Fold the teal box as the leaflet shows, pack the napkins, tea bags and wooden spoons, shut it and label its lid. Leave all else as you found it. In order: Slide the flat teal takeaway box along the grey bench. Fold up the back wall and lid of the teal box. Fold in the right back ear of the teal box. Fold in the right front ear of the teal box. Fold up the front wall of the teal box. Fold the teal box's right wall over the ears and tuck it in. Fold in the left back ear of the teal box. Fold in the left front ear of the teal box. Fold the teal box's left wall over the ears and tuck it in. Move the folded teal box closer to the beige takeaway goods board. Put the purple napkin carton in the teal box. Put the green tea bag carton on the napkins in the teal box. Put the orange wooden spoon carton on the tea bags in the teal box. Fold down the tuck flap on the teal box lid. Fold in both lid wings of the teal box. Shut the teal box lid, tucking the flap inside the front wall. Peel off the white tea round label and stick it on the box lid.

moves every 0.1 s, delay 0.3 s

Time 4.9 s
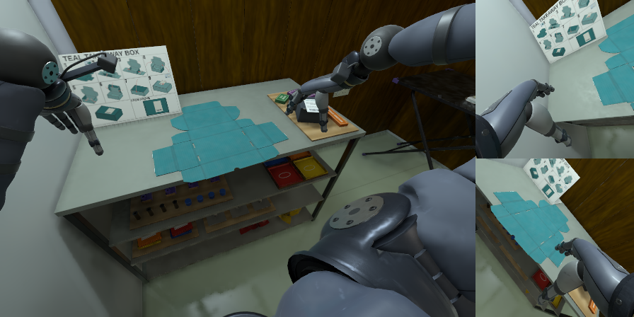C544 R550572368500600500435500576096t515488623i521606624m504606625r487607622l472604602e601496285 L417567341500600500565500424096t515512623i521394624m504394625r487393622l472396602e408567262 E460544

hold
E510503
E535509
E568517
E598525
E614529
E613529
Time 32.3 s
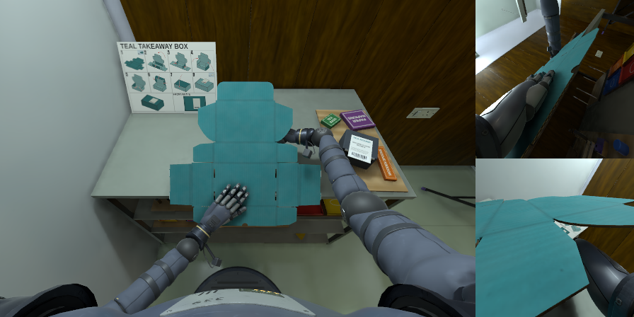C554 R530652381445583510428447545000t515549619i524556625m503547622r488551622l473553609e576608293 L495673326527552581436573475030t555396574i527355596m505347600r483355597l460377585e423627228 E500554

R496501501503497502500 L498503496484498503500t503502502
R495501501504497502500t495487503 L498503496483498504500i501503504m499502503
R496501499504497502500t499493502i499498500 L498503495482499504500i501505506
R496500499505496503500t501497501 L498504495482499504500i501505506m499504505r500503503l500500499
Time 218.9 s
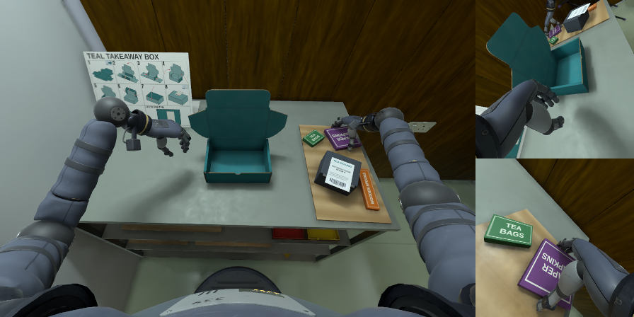C554 R613652391500600500481500598096t515480619i521612621m504613622r488613618l472605602e602594291 L452624350500600500412500453030t515476624i521431626m504431625r488431621l473429609e401606275 E500554

Rt500500499i500500499m500495501r500494501
Rt500500499m500495500r500495501l500497502
Ri500501500m500495501r500499501
Ri500502499m500497501l500497502
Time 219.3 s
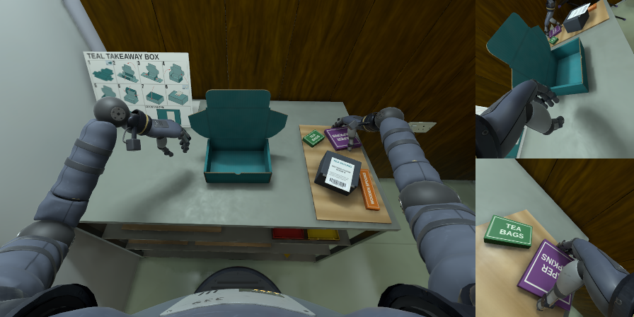C554 R613652391500600500481500598096t515481620i521609622m504608625r488607621l472602603e602594291 L452624350500600500412500453030t515476624i521431626m504431625r488431621l473429609e401606275 E500554

R500501499m500496501l500498501
Rm500494500l500497502
Rm500496501l500495502
Rt500502501m500499501r500501500l500504498
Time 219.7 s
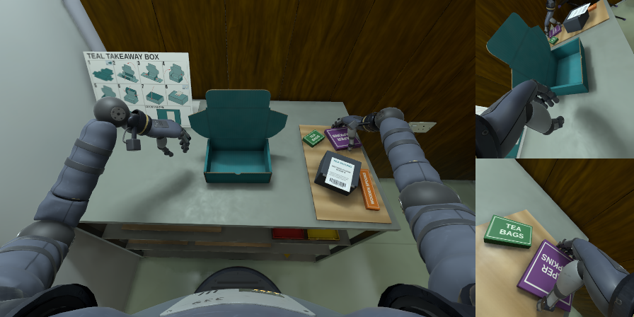C554 R613652391500600501481500598096t515480619i521610621m504606625r487606622l472599605e602594291 L452624350500600500412500453030t515476624i521431626m504431625r488431621l473429609e401606275 E500554

Rt500507503i500498501m500498501r500500499l500507497
Rt500512504i500495502m500496501r500499500
Rt500514504i500494502m500493501r500498501
Rt499510502m500492501r500495501
Rm500490501r500496501
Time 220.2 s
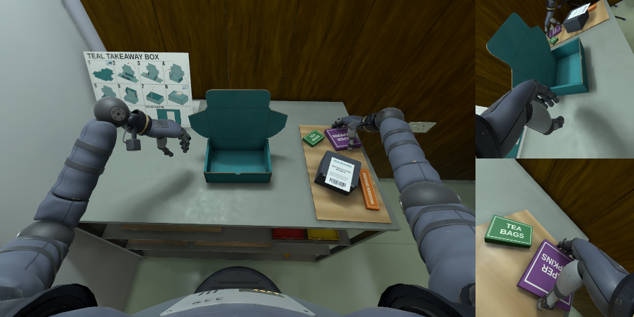C554 R613652391500600501481499598096t515482620i521610621m504606625r487607621l472601604e602594291 L452624350500600500412500453030t515476624i521431626m504431625r488431621l473429609e401606275 E500554

Rt498507501i500496501r500496501
Rt497507501r501495501
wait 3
R500500500
R500493500t496506501r500495501
R500484500
R500474498
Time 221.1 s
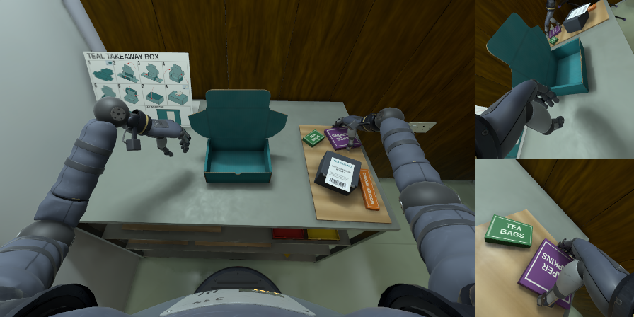C554 R613652391500600500481500598096t516486621i521608622m504606625r488606621l472601604e602594291 L452624350500600500412500453030t515476624i521431626m504431625r488431621l473429609e401606275 E500554

R500466496
R501460494
R502458493
R502465494
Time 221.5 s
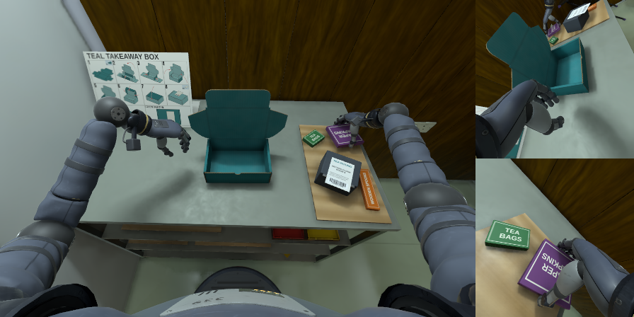C554 R613645390500600500481500598096t515486621i521608622m503606625r487606621l472601604e604593289 L452624350500600500412500453030t515476624i521431626m504431625r488431621l473429609e401606275 E500554

R501476496
R500488498t496506501m501491502r501494502
hold
hold
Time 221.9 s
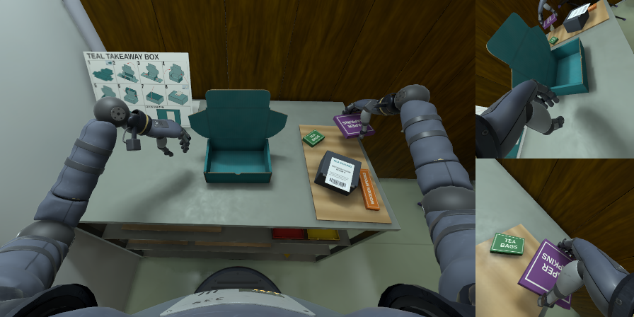C554 R614629388500600500481500598096t515486621i521608622m503606625r487606621l472601604e610590287 L452624350500600500412500453030t515476624i521431626m504431625r488431621l473429609e401606275 E500554

R500500500
R498500499500499500500
R491499495500496500500
R482500489500492500500t498506501r500495501
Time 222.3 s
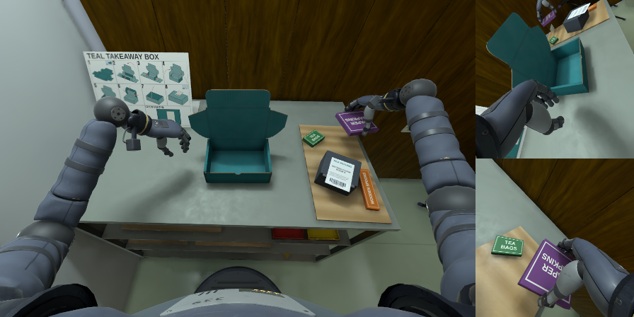C554 R614626387500600500481500598096t515485621i521607622m504606625r488606622l472601604e611589286 L452624350500600500412500453030t515476624i521431626m504431625r488431621l473429609e401606275 E500554

R471500482500487500500
R462499476500484500500
R458499474500482501500
R457499473499481501500
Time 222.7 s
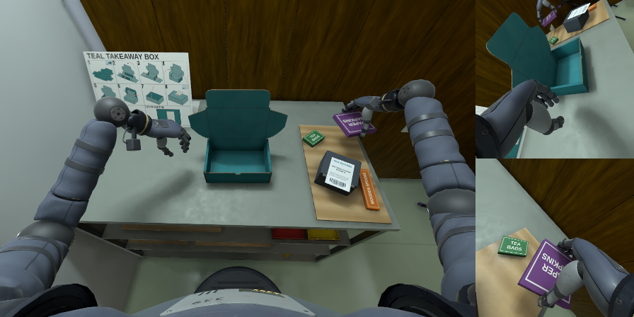C554 R610626385500600500475500597096t515485621i521607622m504606625r488606622l472601604e612591284 L452624350500600500412500453030t515476624i521431626m504431625r488431621l473429609e401606275 E500554

R457499474499481500500
R457500474500481500500
R458500474500481501500
R458499474499481501500
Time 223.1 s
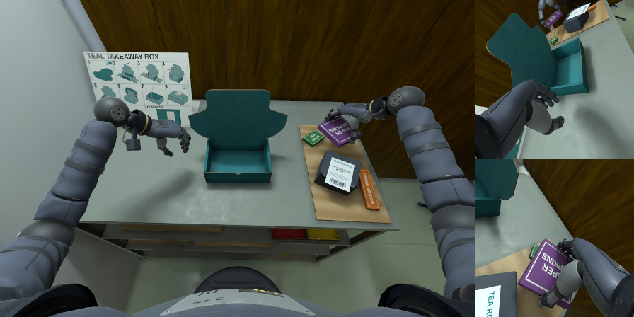C554 R592625374500600500451500587096t515485621i521607622m504606625r487606622l472601604e613595278 L452624350500600500412500453030t515476624i521431626m504431625r488431621l473429609e401606275 E500554

R457499474499481501500
R457500474500481501500t499506501i500496502m500491501r500494502
R456500476500481500500
R454499479500481500500
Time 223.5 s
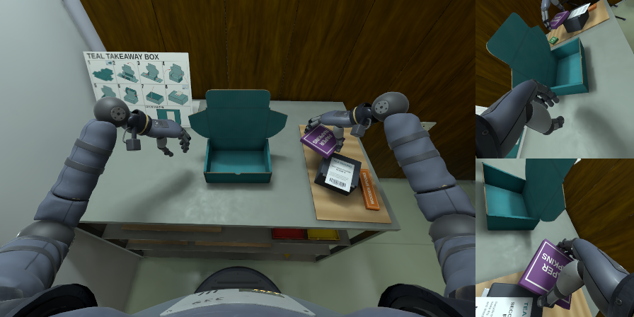C554 R574625362500600500428500569096t515485621i521607622m504606625r487606622l472601604e613598275 L452624350500600500412500453030t515476624i521431626m504431625r488431621l473429609e401606275 E500554

R452500486499482500500
R450501493499484501500t497506501r501496501 L500500500
R451502500500485501500
R452502505500486500500
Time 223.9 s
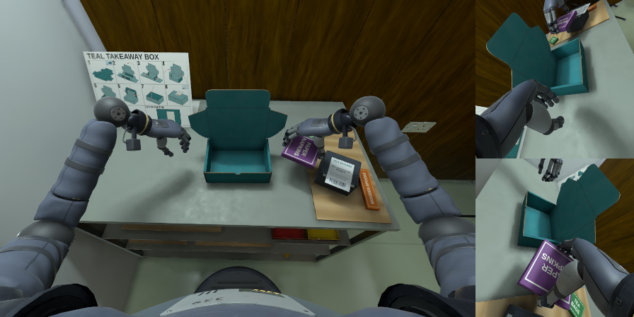C554 R554625352500600500411500545096t516485621i521607623m504606626r487605622l472601604e609601276 L452624350500600500412500453030t515476624i521431626m504431625r488431621l473429609e401606275 E500554

R452502509500487500500
R452503510500487501500
R453505510500487500500
R456508509500489500500
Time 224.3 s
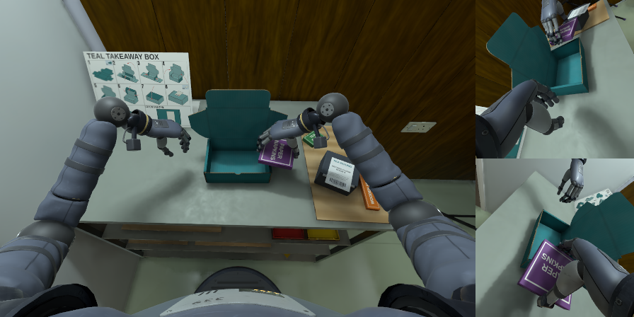C554 R532626351500600500403500523096t516485621i521607623m504606626r488605622l472601604e597603286 L452624350500600500412500453030t515476624i521431626m504431625r488431621l473429609e401606275 E500554

R470519507501492501500
R485531505501496501500
R495537503
R500537501500500500500
